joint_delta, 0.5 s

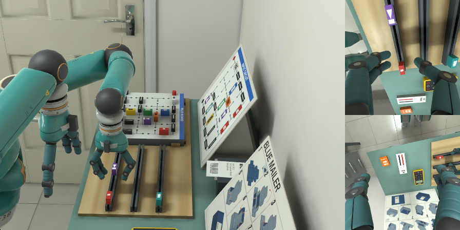R joints 149 71 -74 107 131 -107 -14, 372 -146 305, 0 0 -100, 0 100 0, 126, tips 0 -75 146, 12 74 147, -12 74 147. L joints 117 64 -70 122 -76 91 81, 406 112 91, 0 -1 -100, 100 -7 0, 46, tips 0 32 145, 12 -31 147, -12 -31 146. Torso joints 390. Base. Camera 730 -906 931, -13 84 -52, 99 16 2

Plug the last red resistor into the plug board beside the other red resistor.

R501500501499501499501500 L528414470468487484674501t500500500i500500500m500500500 B500500500
